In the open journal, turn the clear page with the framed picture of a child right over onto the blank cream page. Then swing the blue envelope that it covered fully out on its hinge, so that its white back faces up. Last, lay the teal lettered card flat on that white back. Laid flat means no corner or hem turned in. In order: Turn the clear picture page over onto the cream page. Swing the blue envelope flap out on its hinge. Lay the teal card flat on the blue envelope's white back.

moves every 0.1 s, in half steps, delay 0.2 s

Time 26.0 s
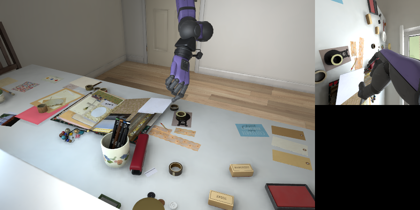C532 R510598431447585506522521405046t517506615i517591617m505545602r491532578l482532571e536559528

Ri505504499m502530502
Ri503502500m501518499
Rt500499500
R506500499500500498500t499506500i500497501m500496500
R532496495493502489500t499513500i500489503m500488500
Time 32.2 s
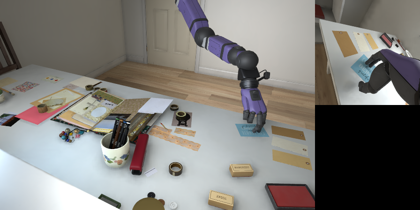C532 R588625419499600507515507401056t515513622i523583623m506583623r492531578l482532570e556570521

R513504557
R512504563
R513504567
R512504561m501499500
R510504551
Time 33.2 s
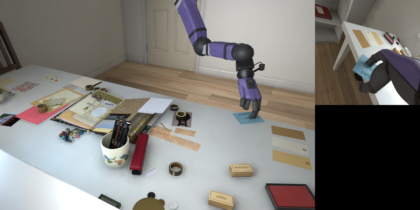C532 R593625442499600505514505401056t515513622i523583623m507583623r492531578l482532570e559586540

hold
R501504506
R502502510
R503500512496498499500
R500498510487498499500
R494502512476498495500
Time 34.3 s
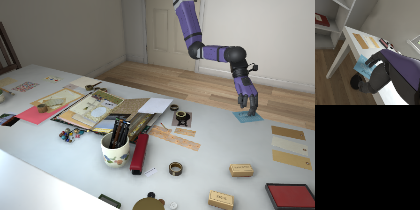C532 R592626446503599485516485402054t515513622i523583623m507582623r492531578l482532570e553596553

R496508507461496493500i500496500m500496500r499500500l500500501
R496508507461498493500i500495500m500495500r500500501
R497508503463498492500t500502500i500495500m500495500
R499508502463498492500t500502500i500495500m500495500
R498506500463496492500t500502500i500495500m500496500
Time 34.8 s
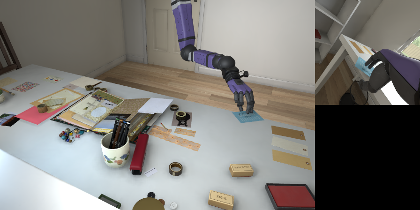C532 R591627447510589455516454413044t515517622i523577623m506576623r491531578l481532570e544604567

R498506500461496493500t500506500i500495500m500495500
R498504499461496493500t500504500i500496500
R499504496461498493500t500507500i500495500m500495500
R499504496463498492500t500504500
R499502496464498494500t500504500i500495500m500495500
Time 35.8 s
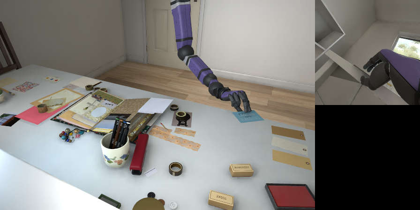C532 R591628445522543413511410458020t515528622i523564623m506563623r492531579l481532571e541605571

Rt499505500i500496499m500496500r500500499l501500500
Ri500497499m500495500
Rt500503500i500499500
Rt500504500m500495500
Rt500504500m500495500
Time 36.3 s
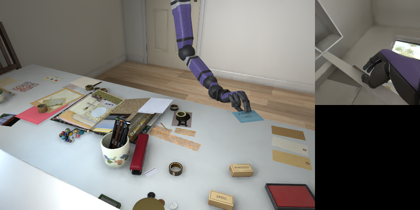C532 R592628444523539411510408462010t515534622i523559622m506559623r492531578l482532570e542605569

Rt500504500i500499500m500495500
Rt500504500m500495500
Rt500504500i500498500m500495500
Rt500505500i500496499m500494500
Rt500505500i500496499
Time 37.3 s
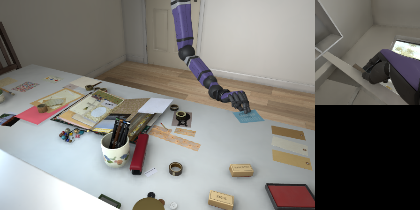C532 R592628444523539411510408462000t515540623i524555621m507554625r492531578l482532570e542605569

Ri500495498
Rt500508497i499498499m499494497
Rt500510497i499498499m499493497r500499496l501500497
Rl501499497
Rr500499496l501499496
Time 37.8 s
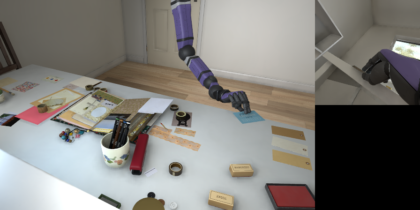C532 R592628444523539411510408462000t515539623i525552620m507553625r492531578l482532570e542605569

Rr500499496l501500497
Rr500499496
Rl501500498
Rr500500497
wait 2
R496474501
R490444500
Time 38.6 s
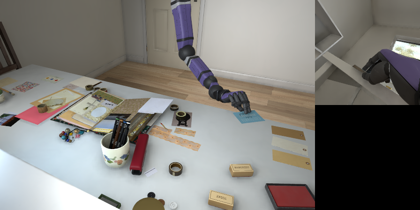C532 R592628444523539411510408462000t515540623i524553621m506553625r492530571l483531564e542605569

R475420500500504498500
R462412496501510498500
R448412498503516495500
R434416497503520493500
R421424498504524493500
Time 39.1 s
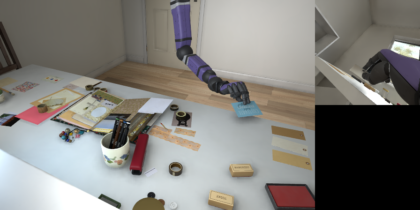C532 R587614444521539410508408461000t515540623i524554621m506553625r492530571l483531563e539606574

R415430495504526493500
R410440494504526493500
R406448493504526493500
R400456494504526493500
R398462495504526493500
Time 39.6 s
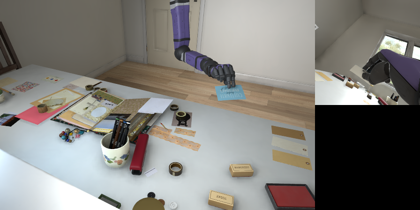C532 R568595443505542410495410457000t515540623i524554621m506553625r492530571l483531563e536607577

R396470495504524493500
R396474495504524493500
R392484496504526493500
R393492498505526495500t501509497
R391504500503522495500
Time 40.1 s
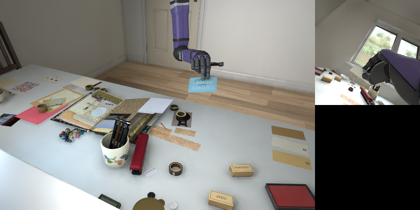C532 R541587442489546412480412456000t515540623i524554621m506553625r492530571l483531563e535607576

R393516506503518495500
R398536513501512498500
R412552518
R434566526
R458574530
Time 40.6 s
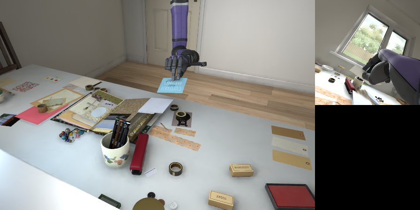C532 R514589442477550416469415458000t515540623i524554621m506553625r492530571l483531563e532607576

R482568529
R493558524
R502544518
R503538514
R504532509
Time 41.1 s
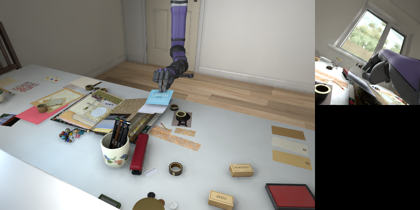C532 R504605449476550417469415458000t515540623i524554621m506553625r492530571l483531563e530608585

R503524505
R501514504
hold
hold
hold
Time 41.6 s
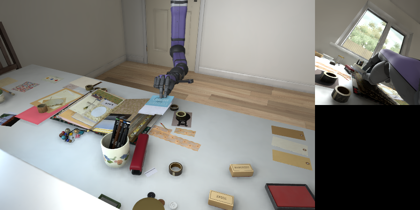C532 R505612451476549416469415458000t515540623i524554621m506553625r492530571l483531563e530608588

hold
R500500498t501505498i499500500m500497498r499500500l500500501
Rt500489501i501515503m501513501r499500503l500500502
R499500496t500471501i500530503m500530500r499500505l500501504
R499500496t500465499i500531501m500532499r500500505l500502505
R499502496i499522499r500501503
Rt500488498m499512498r500501502
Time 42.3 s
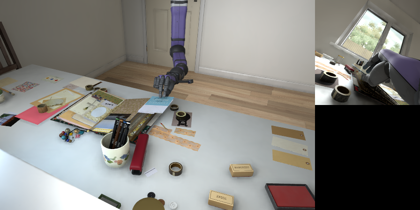C532 R505612451476550417469415458022t515529624i525568623m507566626r491530574l482531565e530608588

R500504500t500497499r500501501l500500502
R500502500502500500500m500503499
R501498504515498494500
R499492506528496487500l500500501
R498490509534494486500
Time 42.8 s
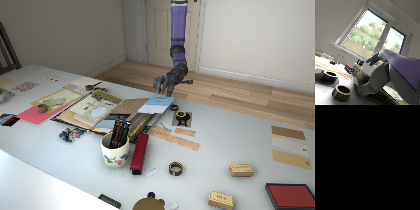C532 R505613451476550417469415458070t515505623i524590623m506590623r491531578l482532569e530608587

R497492507536494486500
R496496507536496486500
R495496505535496484500
R495498505536496486500
R497500505538494485500
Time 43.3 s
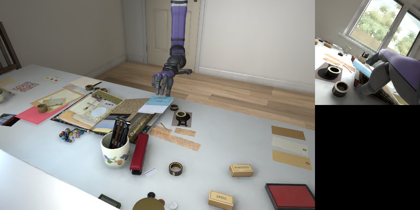C532 R505612453486573433462433436070t515505622i524590623m507590623r492531578l482532570e529608587

R499500504538494485500
R499500504534496486500
R501500504522496491500
hold
hold
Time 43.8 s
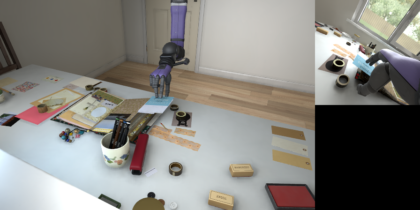C532 R504613455498591458459461418070t515505622i524590623m507590623r492531578l482532570e528607577

R500500500
hold
hold
R500504500
hold
R500506500
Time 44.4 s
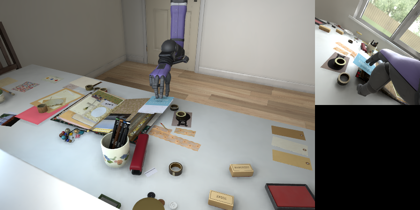C532 R504613456500592462459465416070t515505622i524590623m507590623r492531578l482532570e527607575

R500504500
R500506500
R500506500
R502506500
R502504500
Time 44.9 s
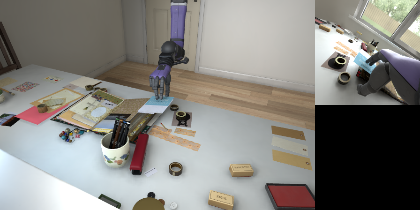C532 R504614456500592461459465416070t515505622i524590623m507590623r492531578l482532570e527607575

R502504500
R500506500
R500506500
R500498500
hold
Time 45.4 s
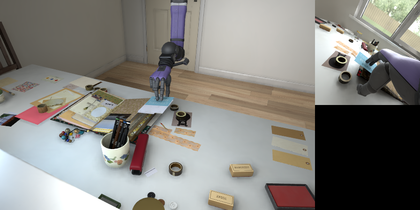C532 R505615456500592461459465416070t515505622i524590623m507590623r492531578l482532570e528607576

hold
hold
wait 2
R496502491
R493502479502502500500
R491502469502504500500
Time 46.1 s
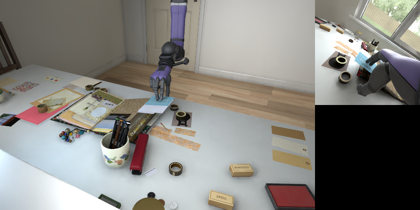C532 R505615455500592461459465416070t515505622i524590623m507590623r492531578l482532570e528607576

R492500467502506500500
R492500473
R493500479500504500500
R495502489i499500500
hold
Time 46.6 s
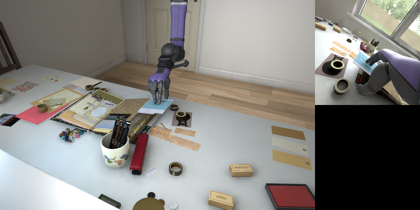C532 R502615448500593462456466417070t515505622i524590623m507590623r492531578l482532570e527605569

Rm499499501
hold
R500500500
R498492500t500491500i501508498m500509500
R497478503500500502500t500485499i501514496m500518499
R496460509501502504500m500520499
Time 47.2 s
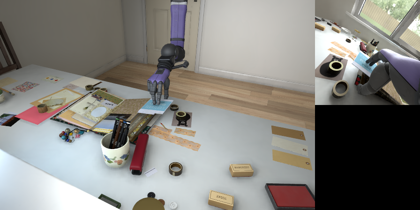C532 R502615448499593462455466417070t515505622i523590623m506590623r492531578l482532570e527605567

R497448515501502504500m500509499
R496440528499500506500m501500500
R493432541500500508500t500499500m500496500
R493434551500502508500
R496442552502502508500
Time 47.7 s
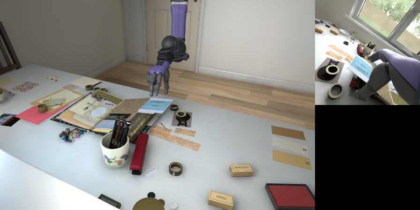C532 R501605451496592462456464418093t515490621i524604619m506608623r492531578l482532570e528604565

R494450555502502508500
R495460557501502506500
R496476544501500504500
R497492521
hold
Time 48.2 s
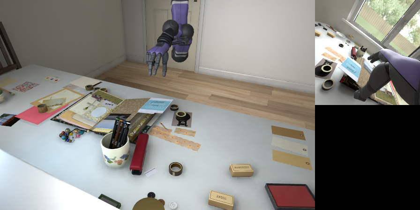C532 R499590464490592461457461419093t515490622i524604619m506605623r492531578l482532570e531602558

hold
hold
hold
hold
hold
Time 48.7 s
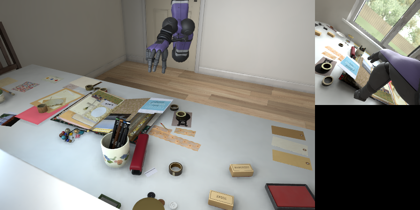C532 R499589467489592462458461418093t515490622i524604619m506605623r492531578l482532570e531601556

hold
hold
hold
hold
hold
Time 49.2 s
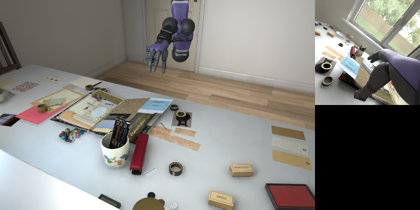C532 R499589467489592462458461418093t515490622i524604619m506605623r492531578l482532570e531601556

hold
hold
hold
hold
hold
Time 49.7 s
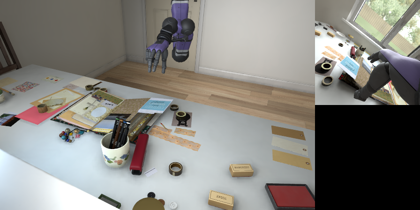C532 R499589467489592462458461418093t515490622i524604619m506605623r492531578l482532570e531601556

done
